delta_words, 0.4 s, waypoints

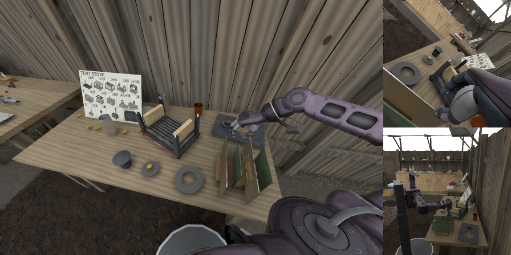R 180 368 316, -14 99 3, -97 -14 19, 23, tips 13 22 105, 20 57 105, 5 57 105, -8 33 55, -18 32 50. Base. Head -22 46. Camera 1307, 0 72 70, 100 0 0

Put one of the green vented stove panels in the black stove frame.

R right 0 tipaway 0 close 1t500500500i500500500m500500500r500500500l500500500 B420426500
